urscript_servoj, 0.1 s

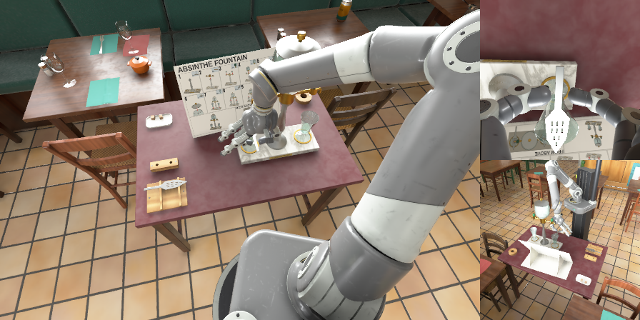R joints 26 41 61 116 -59 58 -68, 489 205 899, -2 6 -100, -38 92 6, 20, tips 0 -23 158, 30 120 160, 0 20 160, -30 120 161. Torso joints 731. Base. Camera 7 169 1584, 50 10 -86, 19 -98 0
servoj([0.4501, 0.7157, 1.0732, 2.0309, -1.0291, 1.0138, -1.1876])
rq_move(221)
set_thumb([0.000, -0.023, 0.158])
set_index([0.030, 0.120, 0.160])
set_middle([0.000, 0.020, 0.160])
set_ring([-0.030, 0.120, 0.161])
set_torso([0.731])
set_base([0.000, 0.000, 0.0000])

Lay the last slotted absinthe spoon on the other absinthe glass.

servoj([0.4608, 0.7046, 1.0848, 2.0296, -1.0186, 1.0248, -1.2017])
rq_move(220)
set_index([0.030, 0.123, 0.158])
set_ring([-0.030, 0.124, 0.157])
set_base([0.000, 0.000, -0.0001])
